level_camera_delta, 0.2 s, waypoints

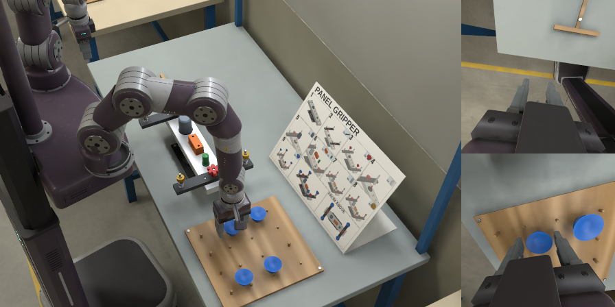R 6 1417 983, 0 100 0, 92 0 39, 64. L -491 1281 1613, 0 100 0, 39 0 -92, 37. Base. Camera 1448, 0 74 67, 100 0 0

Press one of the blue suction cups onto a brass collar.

R501500500500500500460 L500500500500500500500
